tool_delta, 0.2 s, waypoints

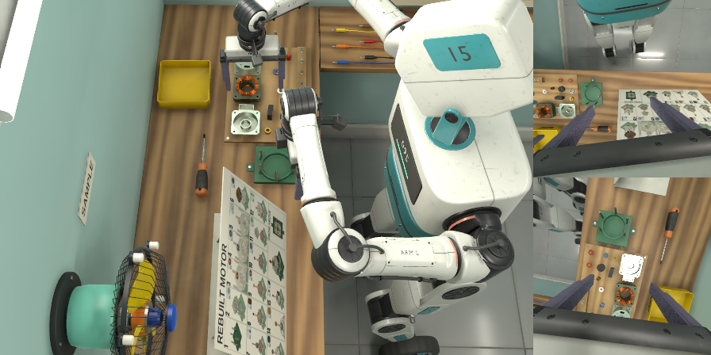R -39 1408 1015, 2 100 -3, -100 2 -2, 128. L 58 1295 700, 0 100 0, 14 0 -99, 128. Base. Camera 1578, 0 89 46, 100 1 0

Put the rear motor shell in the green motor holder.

R506505500499497504500 L500500499 B500500500
